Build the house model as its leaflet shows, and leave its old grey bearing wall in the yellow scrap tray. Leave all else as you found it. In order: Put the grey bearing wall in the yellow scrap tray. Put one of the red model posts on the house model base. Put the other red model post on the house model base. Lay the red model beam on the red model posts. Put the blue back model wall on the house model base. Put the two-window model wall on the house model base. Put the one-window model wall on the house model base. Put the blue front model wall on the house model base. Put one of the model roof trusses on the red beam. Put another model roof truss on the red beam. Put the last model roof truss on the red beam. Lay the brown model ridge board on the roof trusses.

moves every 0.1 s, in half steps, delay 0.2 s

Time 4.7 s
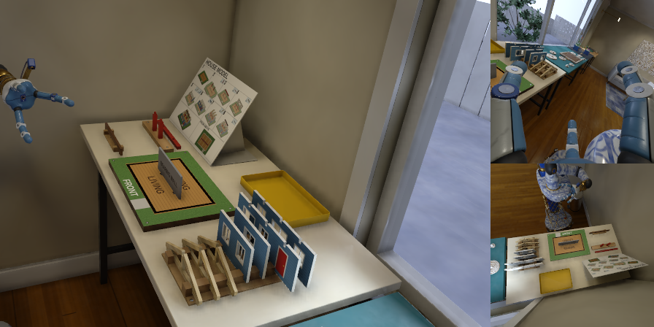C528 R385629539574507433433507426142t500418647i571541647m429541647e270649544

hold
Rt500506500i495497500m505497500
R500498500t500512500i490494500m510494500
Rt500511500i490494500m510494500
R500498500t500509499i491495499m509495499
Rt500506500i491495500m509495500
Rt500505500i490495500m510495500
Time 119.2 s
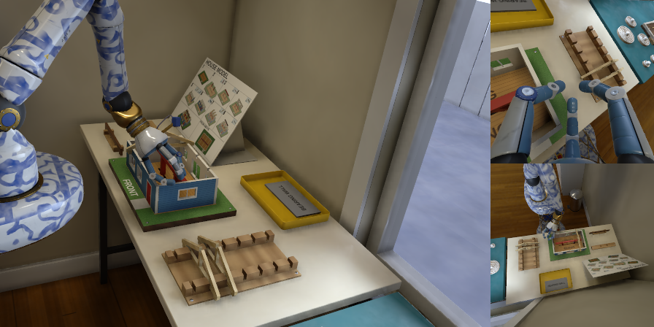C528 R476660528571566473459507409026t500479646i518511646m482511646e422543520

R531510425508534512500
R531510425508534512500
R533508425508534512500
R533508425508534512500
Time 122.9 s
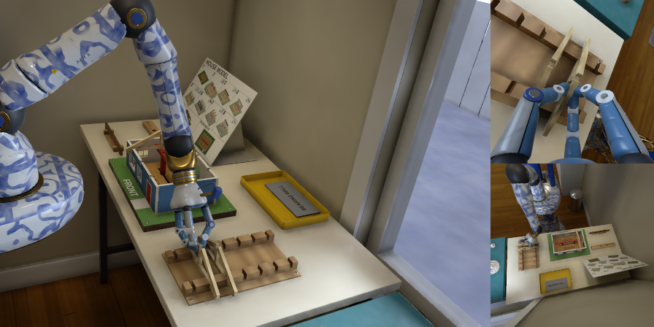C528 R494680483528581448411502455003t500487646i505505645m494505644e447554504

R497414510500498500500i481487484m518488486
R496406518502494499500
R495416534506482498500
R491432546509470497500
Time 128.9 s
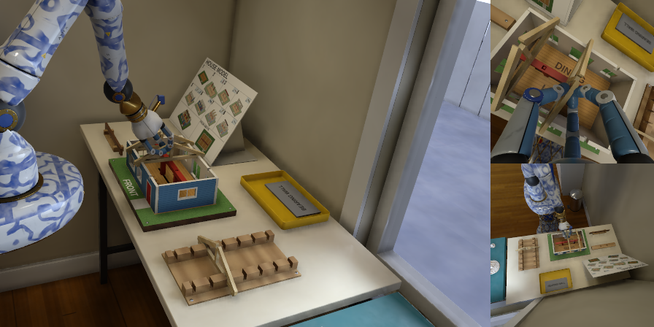C528 R462660570548580537551508415002t500487646i505505645m494505644e421537512

Rt500499500i501501500m499500500
Rt500499500i501501500m498501500
Rt500499499i502501499
Rt500498499m498501499
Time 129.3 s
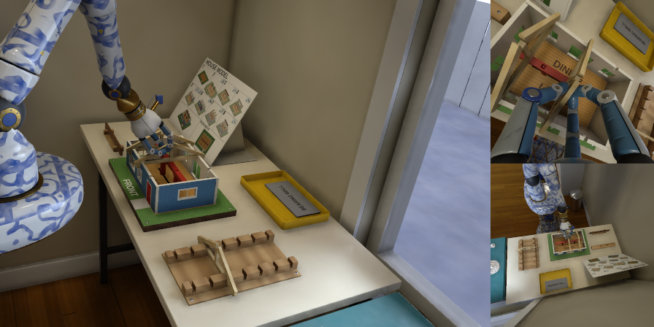C528 R462661570551580532551502414007t500484647i506507645m492506645e416538517

Ri502501500m499501500
hold
Rt500501500i505501501m497501501
R500496500t500498500i508503501m493503501
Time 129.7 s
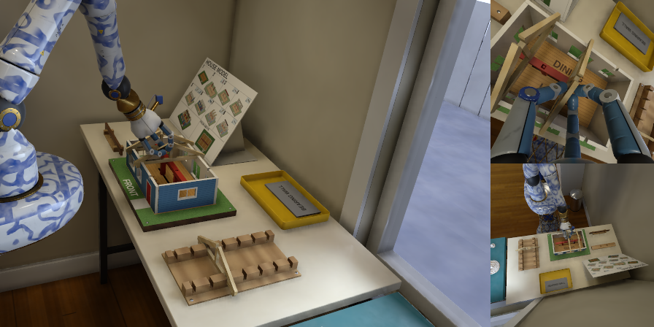C528 R462661570551580532551502414011t500482646i508508645m491507644e417538517

R500482500t500496500i509503501m492503502
R501464496501502497500m494503502
R509450478504502492500
R516450460506504487500
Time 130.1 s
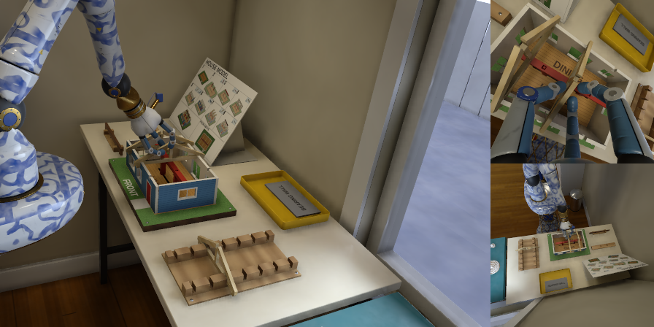C528 R462658570551580532551502414022t500480646i516510646m484509646e415537516

R524468449508510480500m499500500
R527484444510516475500m499500500
R527492444513522476500
R525494444510528481500
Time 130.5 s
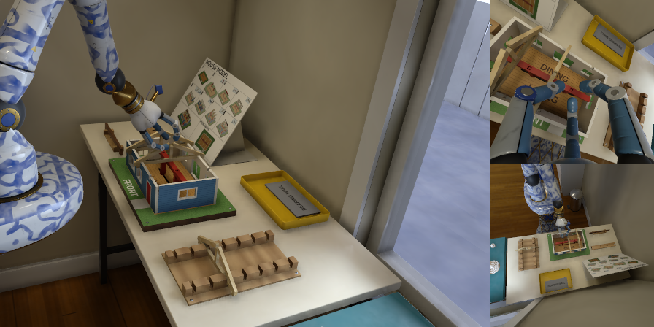C528 R466649561561572533546501411026t500478646i518511646m482510647e412532509

R526496446508532487500
R527498446506536492500
R527500444505538496500
R527500446504536501500
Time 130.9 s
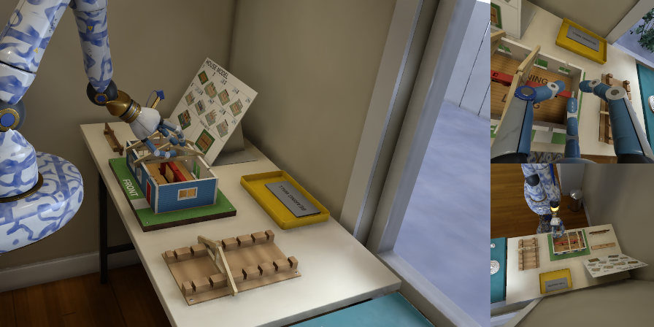C528 R472648551574562526530504405026t500478646i518511646m482510647e414533509

R528500448503536503500
R527502446502536506500
R527504446503536508500
R528506448503536509500
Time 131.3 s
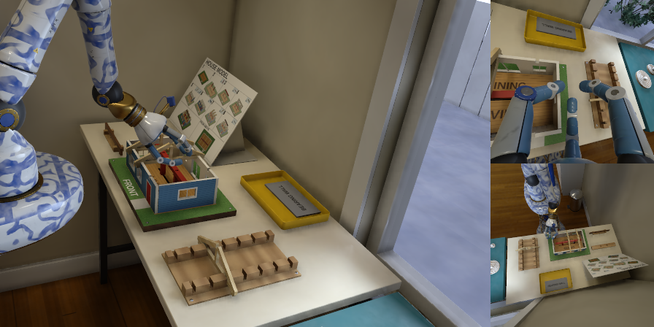C528 R479648536579562505500508400026t500478646i518511646m482510647e416533509

R528508448503536509500
R528510448503536509500
R528510448503536509500
R530512447503536509500
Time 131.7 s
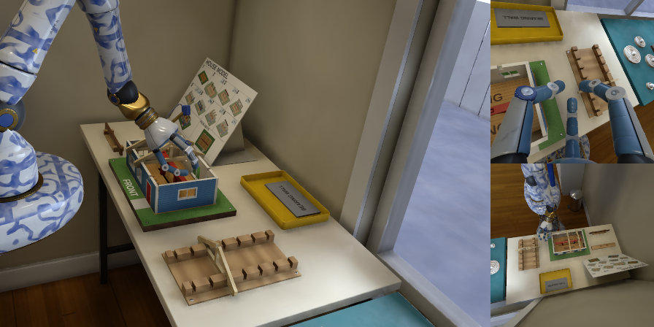C528 R485650524573567486473510404026t500478646i518511646m482510647e418533508

R529514449503534509500
R529516449503534509500
R529518449503534509500
R529518449503534509500
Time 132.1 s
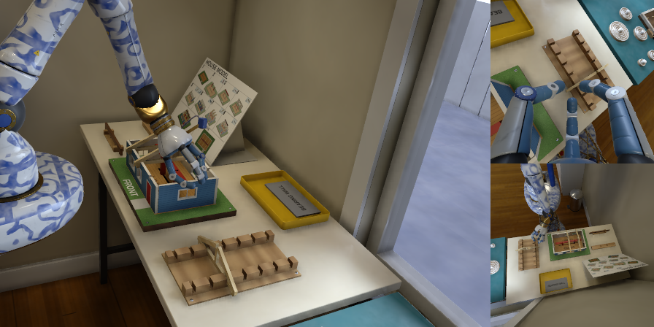C528 R491653512562573470448510415026t500478646i518511646m482510647e423535507

R529520449503534509500
R529522449503534509500
R529524449503536509500
R528530452503534509500
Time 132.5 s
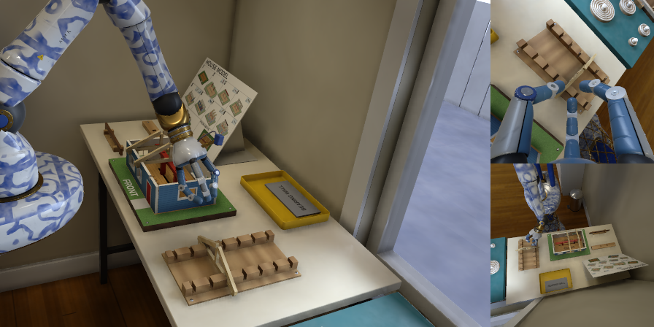C528 R497658500547578458427507432026t500478646i518511646m482510647e431539505

R525542457503530508500
R521550463502524506500
R514548478501514504500
R506536492
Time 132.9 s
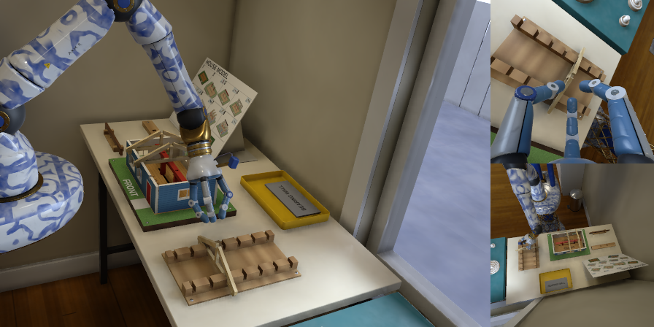C528 R503666490530581450412503452026t500478646i518511646m482510647e441547502

R499518498
hold
R500500500
hold
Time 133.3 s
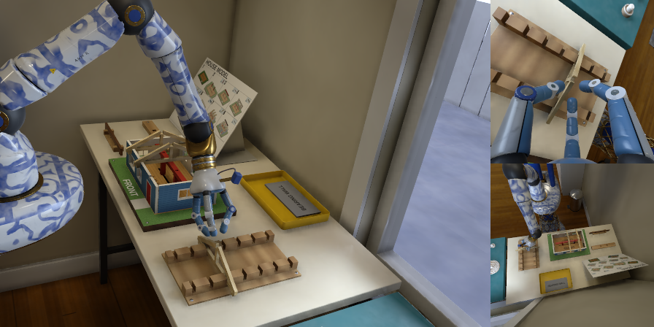C528 R504672488527582449410502456026t500478646i518511646m482510647e447553502

R500502500
R499512496
R498522494497500499500
R499528496
R497530499t500502500i498499500m503499500
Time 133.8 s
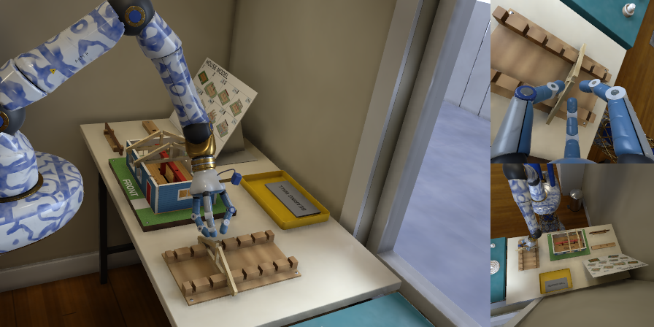C528 R504674488527582449411502455026t500478646i518511646m482510647e447554503

R500528500t500504500i497498500m504498500
R500522500i497498500m504498500
R500512500t500504500i497498500m504497500
Rt500504500i496498500m504497500
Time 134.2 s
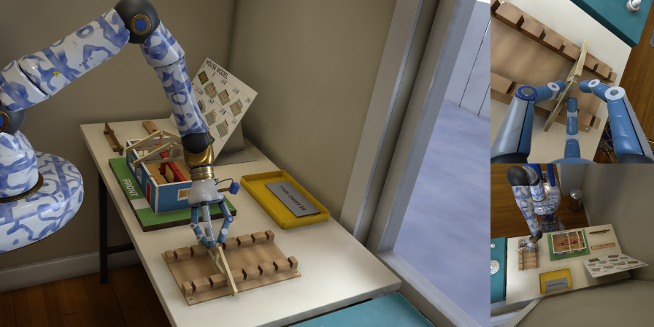C528 R504680487527581448411502455023t500480646i517510646m483510647e450558505

Rt500504501m504497500
Rt500504501i496498501m505497500
Rt500499500i496498500m505497499
Ri496497500m506496499
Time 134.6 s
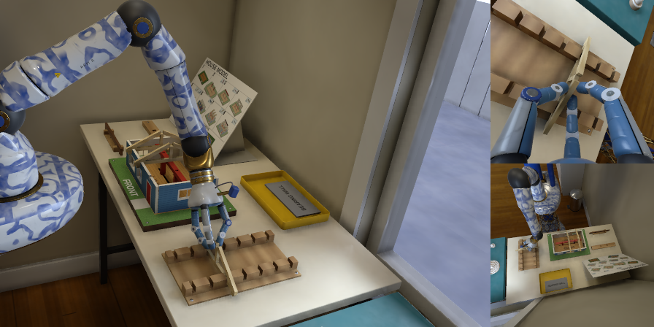C528 R504682487527581448411502455014t500485647i513508646m488507647e451559506

Ri495496499m506496499
Ri496497500
Ri495497500m504497500
Rt500506497i494496496m507495495
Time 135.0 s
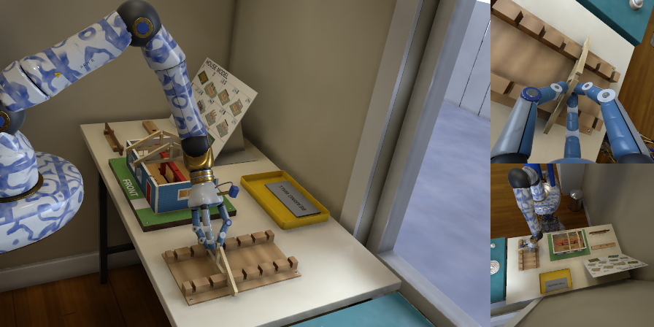C528 R504681487527581448411502455008t500483647i509505647m492505647e450559506

Rt500514493i486491489m515490488
Rt500520490i478487482m523486481
R500496500t500519490i478487482m523486481
R500482500m522486482
R500468500
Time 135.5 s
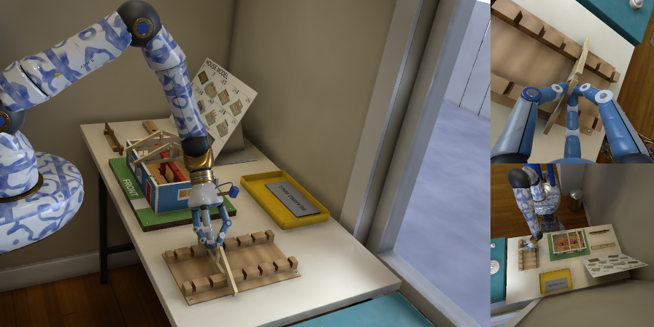C528 R504682487527581448411502455003t500485646i506504646m495504646e451560506

R498454501
R497442503
R498420507
R495408510502496499500
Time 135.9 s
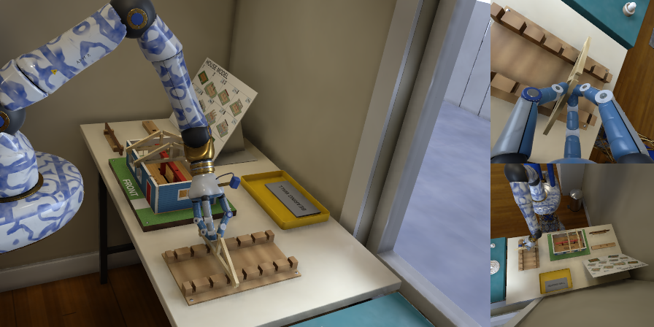C528 R503674487528581448411502455002t500485646i506504646m495504646e448555504

R485416518506484498500
R480432526509472497500
R477452531511466496500
R478466533511466496500
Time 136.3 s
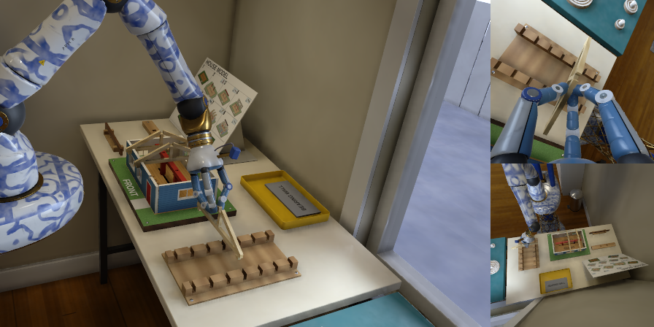C528 R501655491533582454415505448002t500485646i506503646m495504646e438542498

R479476537511464494500
R477482538513464493500
R477484538513464495500
R479486537513464495500
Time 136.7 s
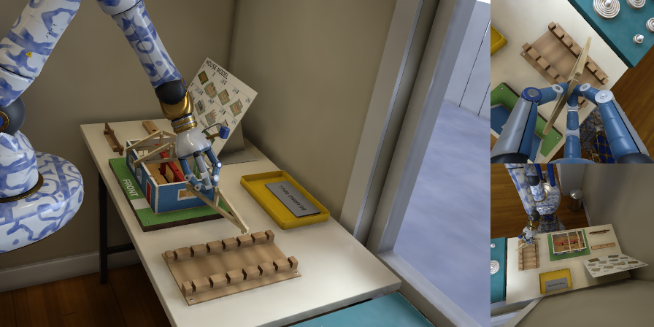C528 R497649499547584472432513427002t500485646i506503645m495504646e426532493

R482488538513466495500
R482488538513466495500
R482490538513464495500
R481494536511464496500
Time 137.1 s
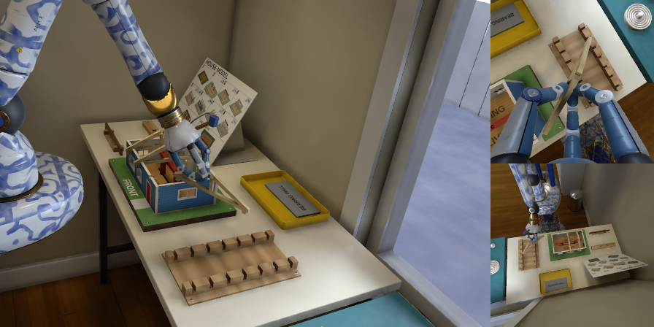C528 R493646508555583493455523414002t500485646i506503645m495504646e417528491

R481498536511464496500
R479500537513464495500
R481502536513464495500
R482504538515462495500
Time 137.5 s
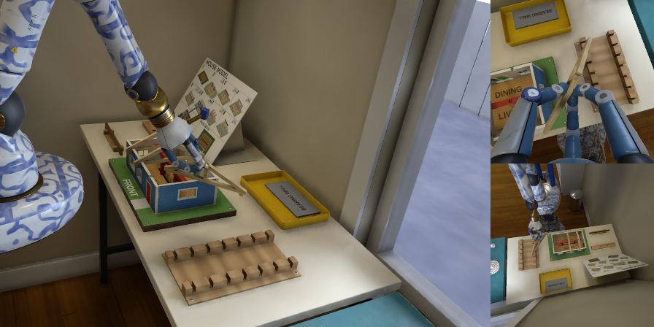C528 R488645517557581515480531407002t500485646i506503645m495504646e414526486

R484506540515462495500
R487506541515464495500
R486506543515464495500
R485508541515464495500
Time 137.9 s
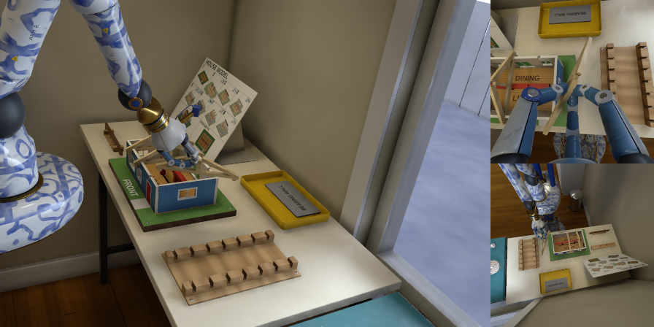C528 R484646526552577537507540409002t500485646i506503645m495504646e420528474

R487508541514462493500
R488512543514464493500e559550439
R483520547515468495500e561554457
R478528546511474496500e558554477
